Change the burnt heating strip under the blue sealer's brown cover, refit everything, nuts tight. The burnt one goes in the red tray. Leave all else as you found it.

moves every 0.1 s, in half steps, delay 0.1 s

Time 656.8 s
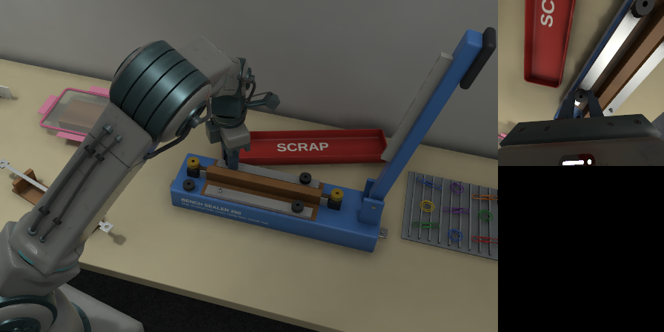C548 R494721446500600501546501411023e477611376

R503500499498396499500
R503500499498434499500
R500500500498476499500
hold
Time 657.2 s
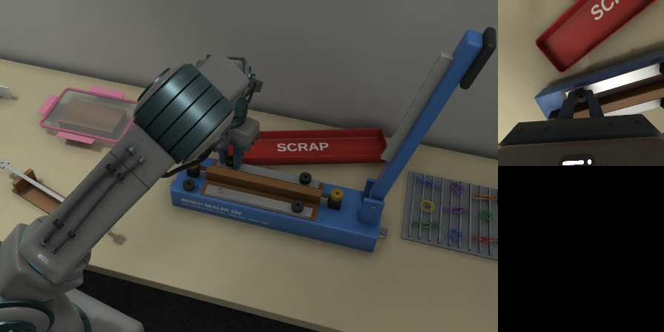C548 R494720446500600501588501453023e484615371

R500500500498500499500
hold
R500500500498500499510
R500500500498500499507
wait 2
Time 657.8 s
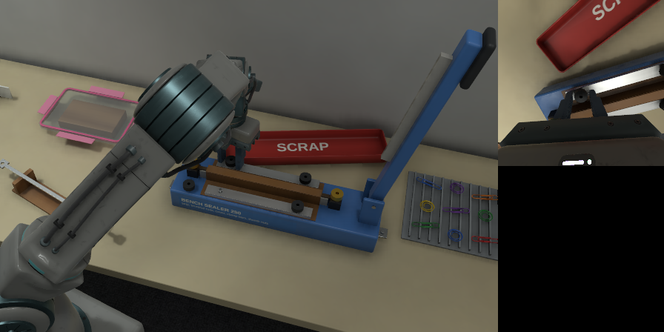C548 R494720446500600500588500453030e484615371

R501500498500508500500
R500500500500546500500
R500500500500588500500
R499500502503608499500
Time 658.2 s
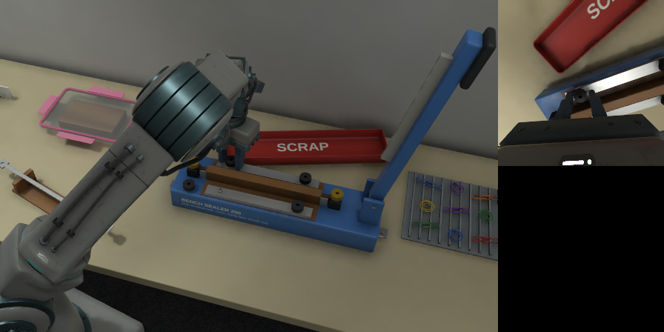C548 R495721446500600500581500442030e482614372

R500498500503612499500
R500498500502612501500
R499498502500612500500
R500500500500612500500
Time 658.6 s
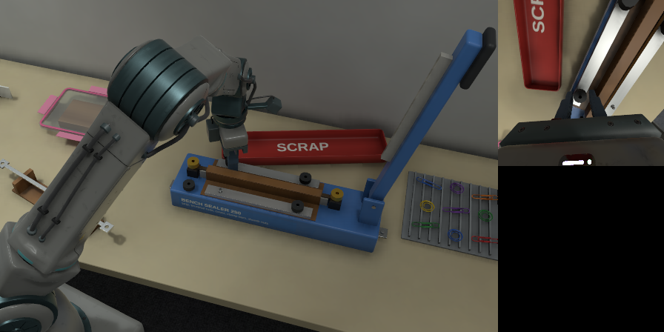C548 R494721446500600500514500401030e475610377

R500500500500612500500
R500500500503612499500
R500500500503612499500
R498498499500612500500
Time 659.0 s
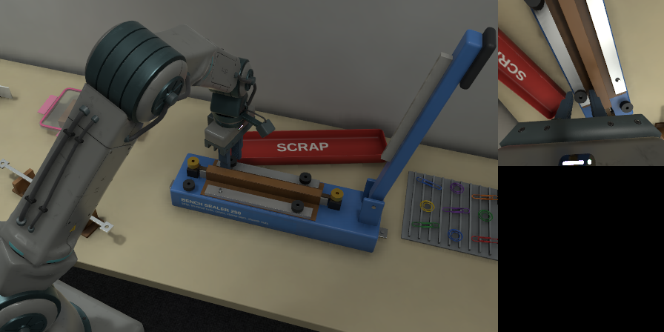C548 R494721446500600500437500423030e468607381

R500498500500612500500
R500500500502612501500
R500500500502612501500
R500500500500612500500
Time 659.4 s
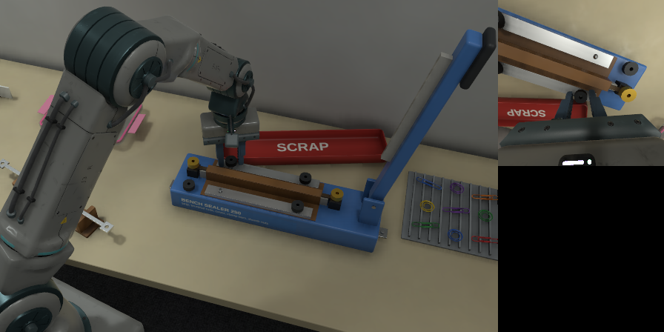C548 R494721446500600500401500484030e462605386

R499500502500612500500
R500500500502612501500
R500500500502612501500
R500500500500612500500
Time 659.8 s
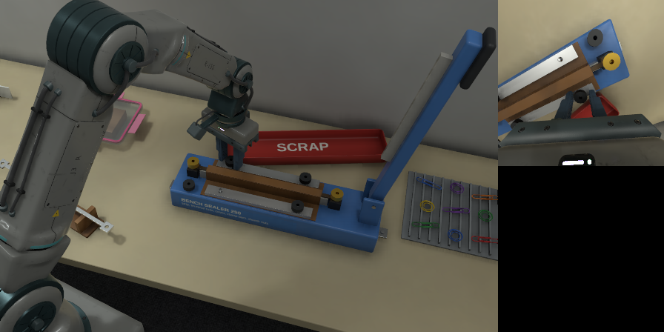C548 R494721446500600500428500570030e456605390

R499500502500612500500
R500500500500610500500
R501500498502610501500
R500500500502612501500
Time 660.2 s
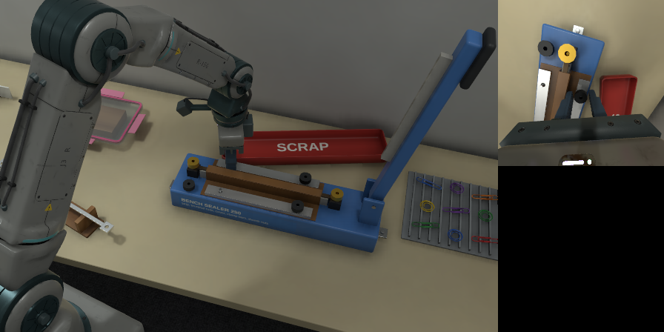C548 R494721446500600500502500600030e450605395

R500500500500612500500
R500500500500612500500e476504518
R500500500500612500500
R500500500500612500500
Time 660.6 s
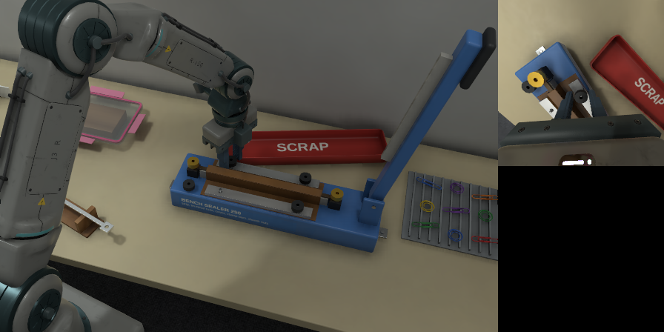C548 R494721446500600500575500567030e445606399

R499500502500612500500
R500500500500612500500
R500500500503612499500
R500500500501612498500
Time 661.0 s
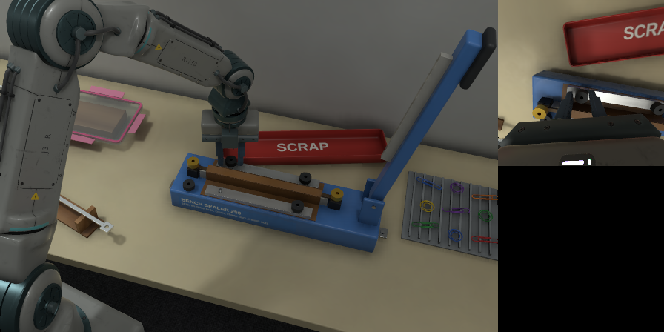C548 R494721446500600500600500490030e439608404

R498500499500604500500
R500500500500566500500
R500500500500524500500
R500500500500504500500
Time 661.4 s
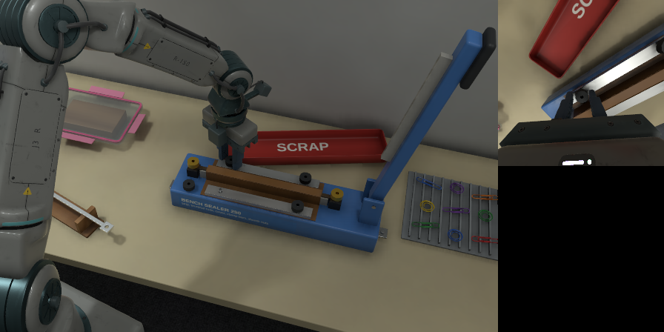C548 R494721446500600500570500429030e433610408

hold
R500500500500500500470
hold
hold
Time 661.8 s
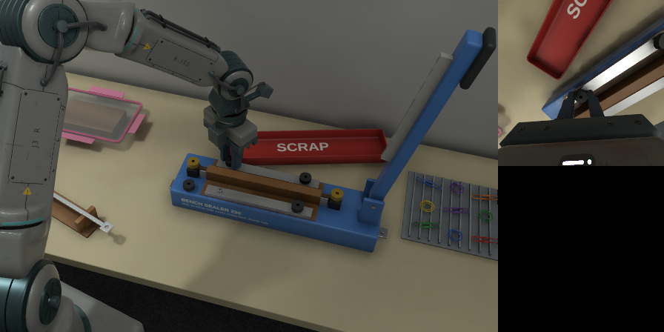C548 R495721446500600500569500427024e433610408

hold
R499500502500490500500
R499500502500452500500
R499500502500412500500
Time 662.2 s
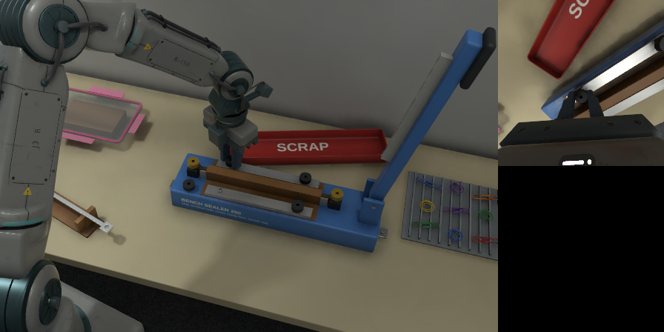C548 R495721446500600500573500432024e434610408

R499500502500392500500
R499500502500388500500
R499500502498386499500
R499498502498386499500
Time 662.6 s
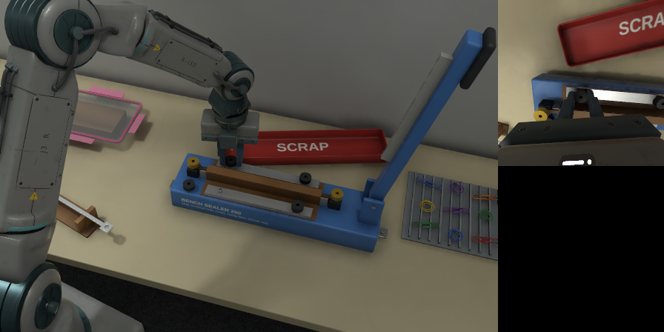C548 R495721446500600500600500502024e439608403

R499498502500386500500
R497498501500386500500
R497498501500388500500
R497498501500388500500e532494473
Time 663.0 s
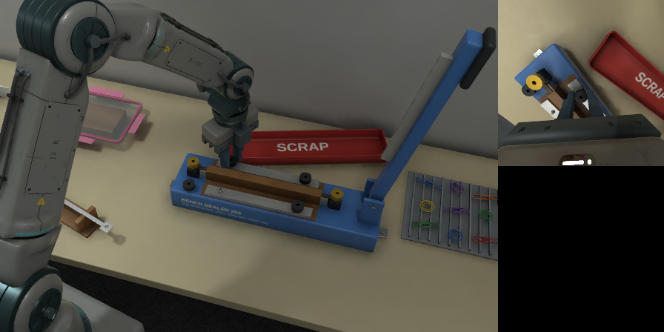C548 R495721446500600500566500575024e445606399

R497498501500388500500
R497498501498386499500
R497498501498386499500
R497498501497388501500
